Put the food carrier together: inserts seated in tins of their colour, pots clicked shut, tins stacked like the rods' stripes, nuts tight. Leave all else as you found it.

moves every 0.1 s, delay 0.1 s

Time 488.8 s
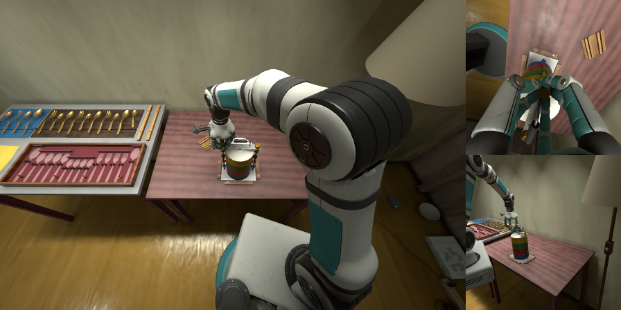C557 R486656363500600500561500579022t500481646i515488647m515512646r493517646l482498646e530544285

R501498498500476500500t500500499i501501499m500501499r499499499l501499499
R501498499500466500500t500496499i504500499m502504499r497502499l497498499
R501498499500463500500t500494500i507501499m501507500r495504500l494496500
R501499498500471500500t500494501i508502500r494504501l493495500
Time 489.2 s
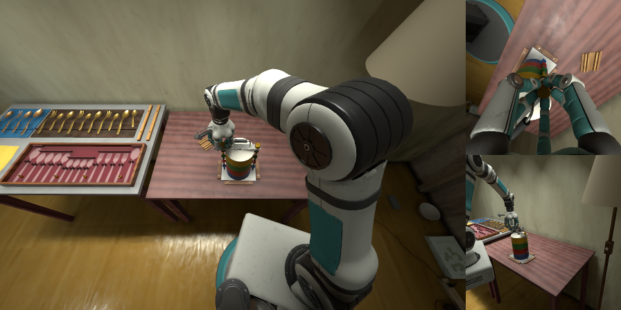C557 R486656363500600500519500598028t500478645i519489646m516515645r490518645l480496645e530544285

R501500498500486500500t500497501i505502501m499504501l496496501
Ri502502501m499502501r498501501
R500499499l500500501
R500499499500500500500
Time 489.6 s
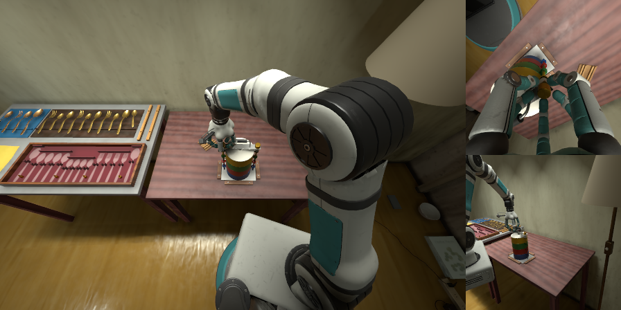C557 R486656363500600500507500600035t500475646i524492647m515520647r486521647l476492646e530544285

R501499499500498500500t500502500i498501500m498498500r501497500l502501500
R501499498500495500500t500504500i495502500m497496500r502496500l505502500
R500499498500494500500m497496500r503496500
Rt500504500i495502500m497496500r503496500l505501500
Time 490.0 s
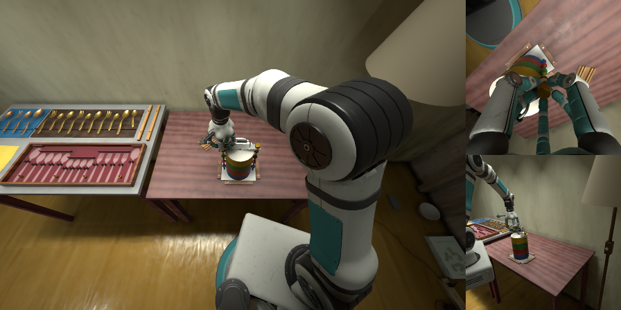C557 R485656362500600500501500600028t500478646i521493647m513517647r487518647l479494647e530544285

R501498499500499500500t500504501i495502500m497496500r503496500l505501500
Rt500504501i495502500m497496500r503496500l505501500
R501499499500502501500t500505500i497501500m499500500r500499500l505502500
R501499498500507501500t500506499i500500499r500500499l501501499
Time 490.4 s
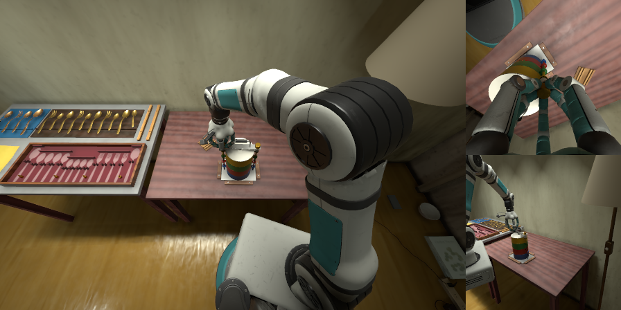C557 R486656362500600500501500600022t500482647i517494648m512515648r489515648l483494648e530544285

R501499498500510500500t500507496i489504494m492490494r507490494l511504494
R500500499500511500500t500514491i478507486m485480485r514480486l521506486
R500499500500511500500t500520486i469510478m479473476r519473477l530508478
R501498499500511500500i472511479m479475478r518474479l529508479
